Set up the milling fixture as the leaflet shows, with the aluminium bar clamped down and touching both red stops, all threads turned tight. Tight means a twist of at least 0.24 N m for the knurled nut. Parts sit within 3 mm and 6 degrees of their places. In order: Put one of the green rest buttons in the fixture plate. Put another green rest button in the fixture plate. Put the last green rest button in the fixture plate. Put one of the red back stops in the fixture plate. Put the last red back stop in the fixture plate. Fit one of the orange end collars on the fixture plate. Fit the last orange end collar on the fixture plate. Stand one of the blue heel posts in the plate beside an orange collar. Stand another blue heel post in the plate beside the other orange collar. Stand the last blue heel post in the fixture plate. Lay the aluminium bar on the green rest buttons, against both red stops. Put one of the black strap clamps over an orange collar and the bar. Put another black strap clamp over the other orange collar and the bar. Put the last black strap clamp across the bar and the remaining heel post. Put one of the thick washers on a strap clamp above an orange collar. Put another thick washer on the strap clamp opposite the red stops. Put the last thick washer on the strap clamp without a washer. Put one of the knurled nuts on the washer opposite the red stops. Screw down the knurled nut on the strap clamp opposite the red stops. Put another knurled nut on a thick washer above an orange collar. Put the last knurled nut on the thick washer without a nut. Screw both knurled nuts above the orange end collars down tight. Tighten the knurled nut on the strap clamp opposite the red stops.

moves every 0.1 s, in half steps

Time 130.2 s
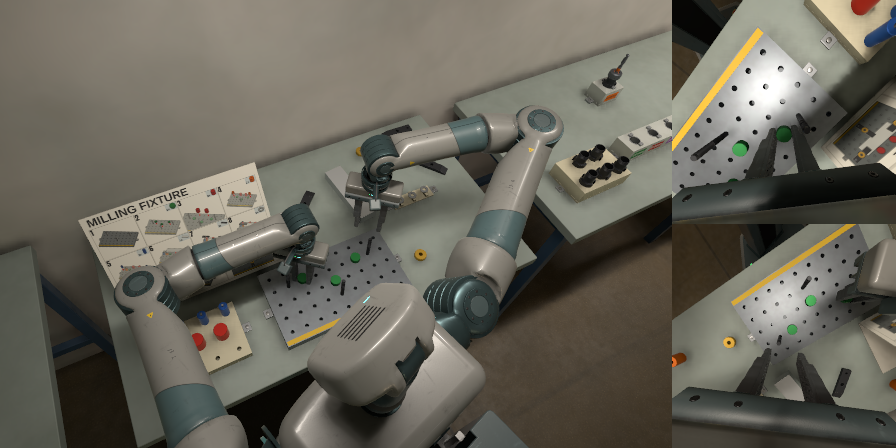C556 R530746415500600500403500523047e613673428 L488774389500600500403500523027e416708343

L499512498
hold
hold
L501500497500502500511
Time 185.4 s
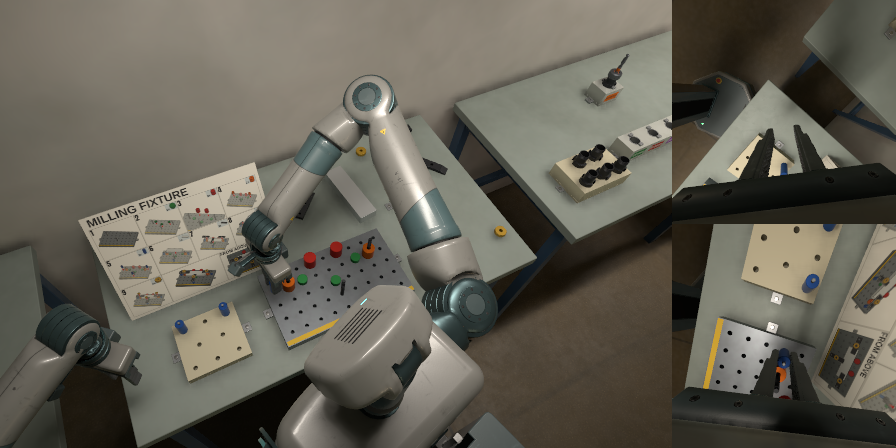C556 R469768380500600500441500581020e524657429 L400746316500600500403500523036e368693239

R502520499
R502524499e488518501
R504522499e491514501
R504514499
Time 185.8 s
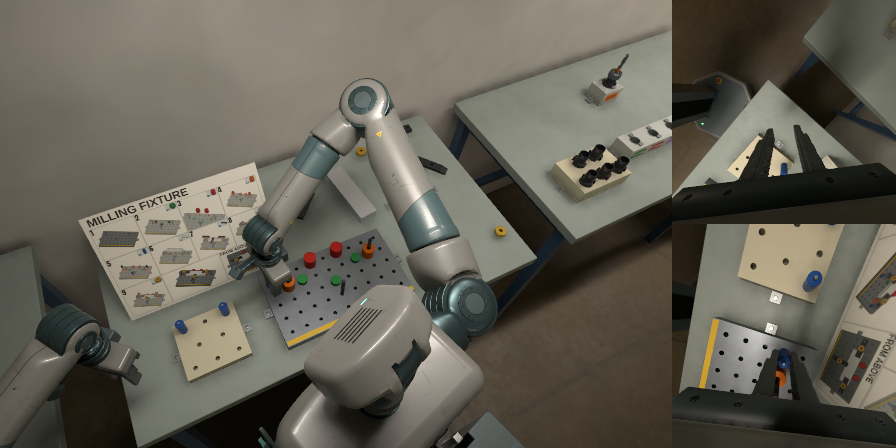C556 R469771380500600500441500581020e523659429 L400746316500600500403500524036e368693239

hold
hold
R502502499500500500511
hold
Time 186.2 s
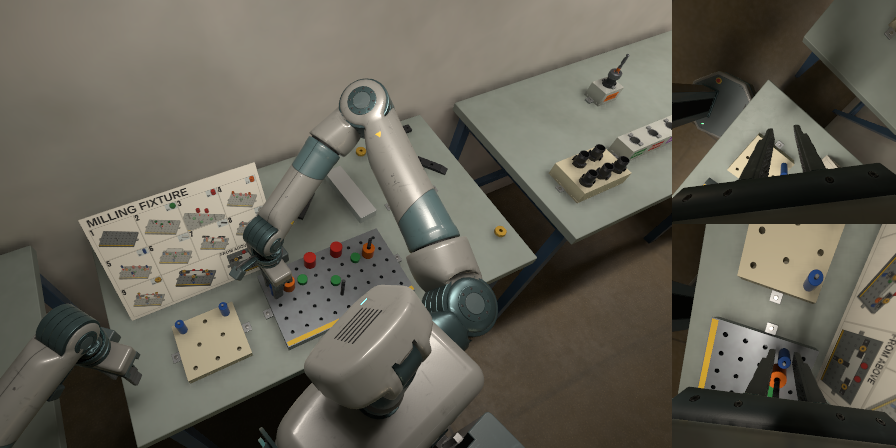C556 R469772380500600500441500581031e523660429 L400746316500600500403500524036e368693239

hold
R503498501
R503494501
R504484499
R502466499
